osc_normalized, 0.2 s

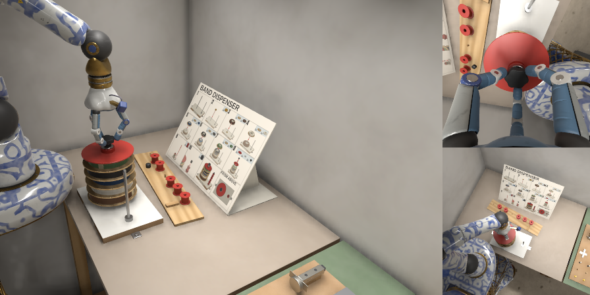R 315 -92 214, 0 0 -100, -97 25 0, 39, tips 0 -27 147, 26 11 146, -22 16 146. Base. Camera 64 -1043 676, 49 74 -46, 84 -54 4

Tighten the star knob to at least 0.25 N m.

[0.001, 0.002, 0.001, 0.000, 0.000, 0.382, 0.31, 0.000, -0.045, -0.002, 0.021, 0.020, 0.002, -0.044, 0.016, -0.001, 0.000, 0.000, 0.000]
